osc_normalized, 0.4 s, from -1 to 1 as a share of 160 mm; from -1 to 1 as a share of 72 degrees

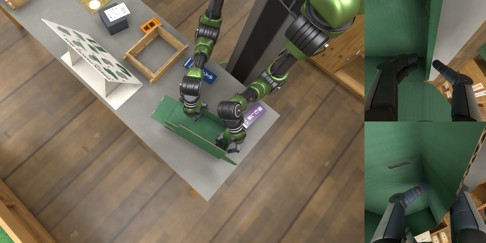R 399 167 20, -40 22 -89, -86 -42 29, 0, tips 0 1 141, 12 12 145, -12 16 147. L 410 368 66, 31 18 -93, -40 92 4, 29, tips 0 24 146, 12 -22 146, -12 -23 147. Base. Camera 727 406 1167, -19 -22 -96, -84 53 5

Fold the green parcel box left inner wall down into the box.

[0.000, 0.000, 0.000, 0.000, 0.000, 0.000, 1.00, 0.000, 0.000, 0.000, 0.000, 0.000, 0.000, 0.000, 0.000, 0.000, -0.124, 0.021, 0.145, 0.023, 0.020, -0.102, 0.54, 0.000, 0.000, 0.000, 0.000, 0.000, 0.000, 0.000, 0.000, 0.000, 0.000, 0.000, 0.000]
